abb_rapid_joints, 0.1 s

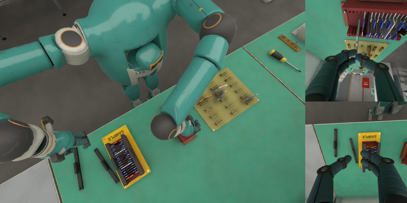R joints 80 104 -53 117 112 -98 -54, 341 -389 236, 0 0 -100, 0 100 0, 21, tips 0 -20 145, 12 18 147, -12 18 147. L joints 120 12 -103 66 -77 102 -111, 476 18 153, 10 59 -80, -99 5 -9, 0, tips 0 7 145, 12 -6 146, -12 -6 146. Torso joints 481. Base. Camera 500 -175 713, -32 17 -93, 53 85 -3
T_ROB_R: MoveAbsJ [79.6,103.7,-52.8,116.5,112.0,-97.6,-53.6], vmax, fine, tool0;
T_ROB_R: g_MoveTo 21.3;
T_ROB_R: Set_thumb [0.0,-20.0,145.4];
T_ROB_R: Set_index [11.5,18.4,146.7];
T_ROB_R: Set_middle [-11.5,18.4,146.7];
T_ROB_L: MoveAbsJ [120.0,12.4,-103.0,66.0,-76.5,102.3,-111.4], vmax, fine, tool0;
T_ROB_L: g_MoveTo 0.0;
T_ROB_L: Set_thumb [0.0,7.2,144.5];
T_ROB_L: Set_index [11.5,-6.0,146.1];
T_ROB_L: Set_middle [-11.5,-6.4,146.1];
Set_torso [481.3];
Set_base [0.0,0.0,0.0];

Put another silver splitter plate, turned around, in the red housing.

T_ROB_R: g_MoveTo 21.6;
T_ROB_R: Set_thumb [0.0,-19.9,145.0];
T_ROB_R: Set_index [11.5,19.0,146.2];
T_ROB_R: Set_middle [-11.5,19.0,146.2];
T_ROB_L: MoveAbsJ [119.6,12.5,-103.1,66.4,-76.8,101.9,-111.0], vmax, fine, tool0;
T_ROB_L: Set_thumb [0.0,-14.8,130.9];
T_ROB_L: Set_index [11.5,11.9,136.8];
T_ROB_L: Set_middle [-11.5,12.1,136.5];
Set_base [-0.1,0.0,0.0];
